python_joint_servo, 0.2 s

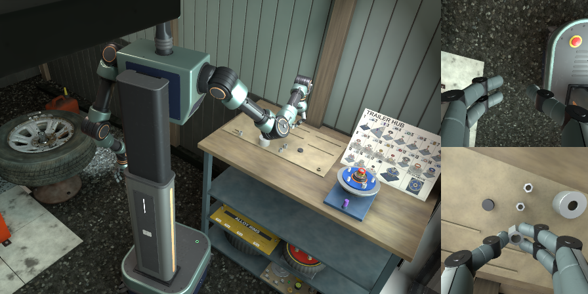R joints 22 40 85 39 -108 -101, 498 -480 998, 0 0 -100, -13 99 0, 10, tips 0 -14 145, 12 13 146, -12 13 147. L joints -32 8 72 0 -41 89, 105 331 594, -2 12 -99, -8 -99 -12, 30, tips 0 24 145, 12 -23 147, -12 -23 147. Torso joints 821. Base. Camera -1080 -668 2028, 74 27 -62, 38 -92 6
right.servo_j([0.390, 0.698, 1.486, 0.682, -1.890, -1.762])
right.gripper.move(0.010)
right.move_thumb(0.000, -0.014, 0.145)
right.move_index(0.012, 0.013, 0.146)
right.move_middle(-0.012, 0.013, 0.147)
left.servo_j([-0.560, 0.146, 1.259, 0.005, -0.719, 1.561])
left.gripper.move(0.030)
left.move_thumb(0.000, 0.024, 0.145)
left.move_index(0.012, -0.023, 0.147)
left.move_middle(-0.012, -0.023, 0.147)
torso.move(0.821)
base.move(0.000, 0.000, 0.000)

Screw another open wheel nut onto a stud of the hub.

right.servo_j([0.358, 0.848, 1.461, 0.825, -1.852, -1.765])
right.gripper.move(0.000)
right.move_thumb(0.000, -0.008, 0.143)
right.move_index(0.012, 0.008, 0.144)
right.move_middle(-0.012, 0.008, 0.145)
left.move_thumb(0.000, 0.024, 0.146)
